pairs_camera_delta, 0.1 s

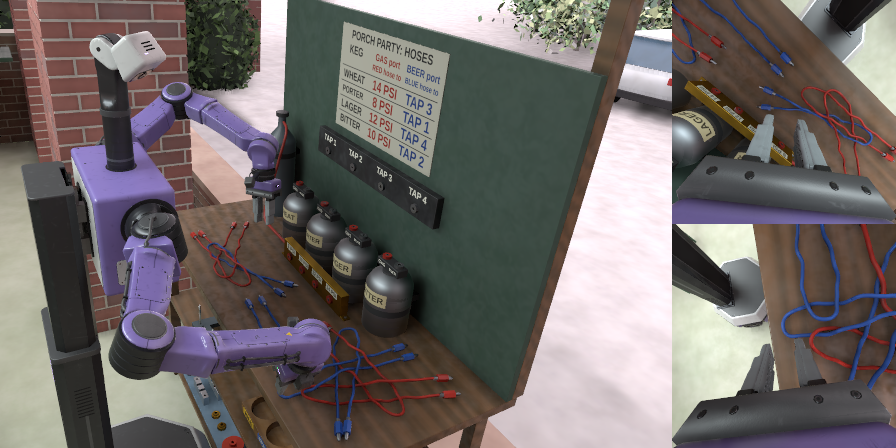R -109 367 1275, -28 62 73, 86 -17 48, 31. L -213 -15 1649, -3 95 32, -87 -18 46, 31. Base. Camera 984, 8 -89 -45

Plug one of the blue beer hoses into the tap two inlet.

R: position x=-1 y=+3 z=+1 rotation rx=-0.4 ry=+0.3 rz=+0.2 | L: position x=-44 y=+13 z=+62 rotation rx=-3.8 ry=-15.8 rz=-6.1 | base forward=+0 left=+0 turn_left=+0.0
